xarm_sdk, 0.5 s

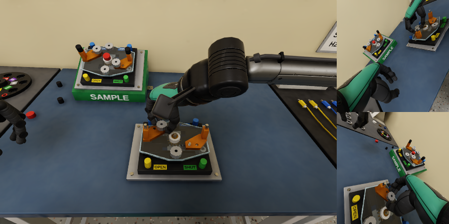R 440 -100 78, 2 0 -100, 88 48 2, 27, tips 15 26 124, 24 68 125, 6 68 125, -10 41 56, -22 42 51. L 428 204 110, 0 0 -100, -77 64 0, 21, tips 15 -28 125, 24 -65 126, 6 -64 126, -10 -40 66, -22 -39 60. Base. Head -16 32. Camera 175 -25 379, 69 -23 -69, -26 -96 5
right.set_servo_cartesian([440.4, -99.7, 77.6, 178.9, 0.6, 118.5])
right.set_gripper_position(243)
right.move_thumb(14.5, 25.8, 124.3)
right.move_index(24.1, 68.1, 125.4)
right.move_middle(5.7, 68.4, 125.1)
right.move_ring(-9.9, 41.4, 56.4)
right.move_little(-22.0, 41.7, 51.0)
left.set_servo_cartesian([427.8, 204.1, 109.5, 179.8, 0.0, -129.7])
left.set_gripper_position(188)
left.move_thumb(14.6, -28.4, 124.6)
left.move_index(24.0, -64.6, 125.7)
left.move_middle(6.2, -64.5, 125.6)
left.move_ring(-10.1, -40.0, 66.2)
left.move_little(-21.6, -38.8, 59.6)
base.move(0.0, 0.0, 0.0)
head.move(-15.6, 31.9)

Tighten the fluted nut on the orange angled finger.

right.set_servo_cartesian([442.2, -100.2, 78.6, 178.2, -0.1, 161.0])
right.set_gripper_position(261)
right.move_thumb(14.5, 24.4, 124.3)
right.move_index(24.1, 68.6, 125.3)
right.move_middle(6.7, 69.5, 125.1)
right.move_ring(-9.8, 40.0, 63.2)
right.move_little(-21.1, 39.8, 57.2)
left.set_servo_cartesian([428.1, 204.7, 109.2, 179.8, 0.0, -129.7])
left.set_gripper_position(189)
left.move_thumb(14.7, -27.8, 124.5)
left.move_ring(-10.2, -40.2, 65.6)
left.move_little(-21.3, -38.8, 59.7)
base.move(0.0, 0.1, 0.0)
head.move(-15.8, 31.9)
